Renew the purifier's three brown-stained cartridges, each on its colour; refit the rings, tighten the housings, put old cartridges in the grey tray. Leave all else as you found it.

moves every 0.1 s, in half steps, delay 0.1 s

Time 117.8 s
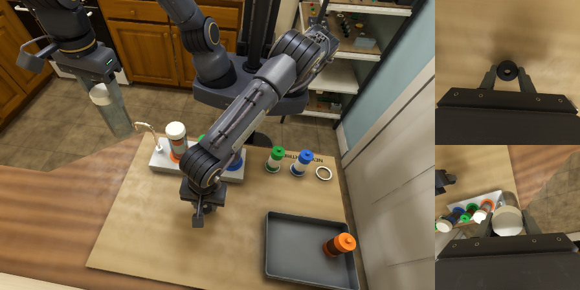C554 R437588340500600500406500534056e447528418 L491655302500600500401500516042e542569357

L503530500
L501522501
L501514501500500500516
L501506501
hold
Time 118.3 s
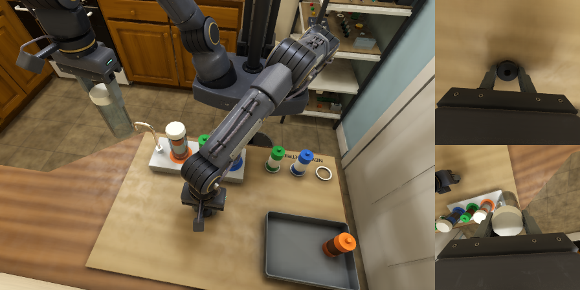C554 R437588340500600500406500534056e447528418 L491661302500600500401500516042e541573356

hold
hold
hold
L503494503
L503476503
L502456504
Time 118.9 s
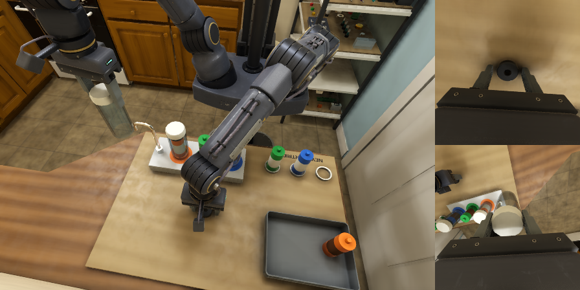C554 R437588340500600500406500534056e447528418 L491661302500600500401500516058e541573356

L502440518
L503434538
L503428558
L501424572500500500503
L501426581
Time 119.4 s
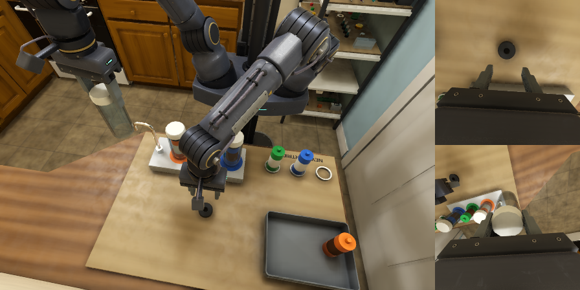C554 R437588340500600500406500534056e447528418 L491645311500600500401500516058e544560361

L501426583
L501426583
L502428582
L501426583
L502432579
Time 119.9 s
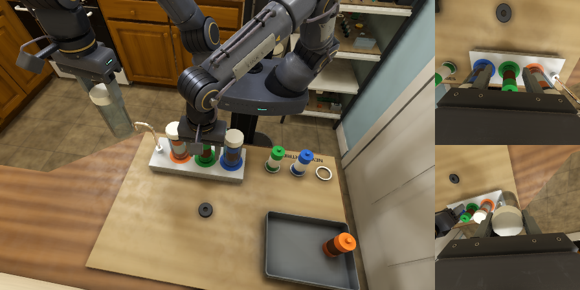C554 R437588340500600500406500534056e447528418 L491626332500600499401500516061e549541374

L501444566
L500458550
L501478525
L503492508
hold
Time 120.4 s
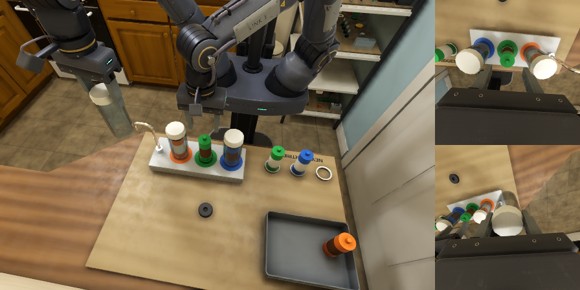C554 R437588340500600500406500534056e447528418 L490616344500600500401500516061e554532384

hold
L501518501
L501540501
L503560500
L503564500
